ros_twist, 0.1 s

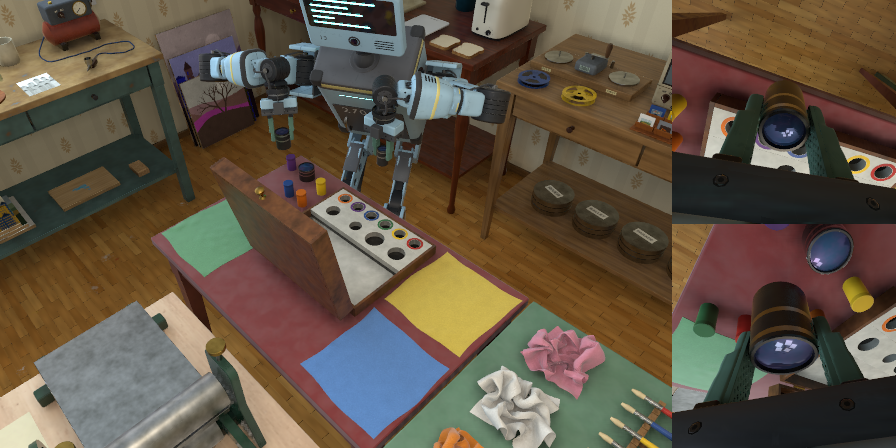R 467 -170 167, 31 15 -94, -42 91 1, 48. L 458 159 164, 0 -1 -100, 33 94 -1, 35. Base. Camera 1775 548 1126, -68 -29 -67, -35 93 -4

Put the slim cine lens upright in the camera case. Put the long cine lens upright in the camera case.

right_twist: {linear: {x: 0.000, y: 0.000, z: 0.000}, angular: {x: 0.00, y: 0.00, z: 0.00}}
right_gripper: {position: 0.041}
left_twist: {linear: {x: 0.000, y: 0.000, z: 0.000}, angular: {x: 0.00, y: 0.00, z: 0.00}}
left_gripper: {position: 0.028}
cmd_vel: {linear: {x: 0.063, y: 0.177}, angular: {z: -0.20}}
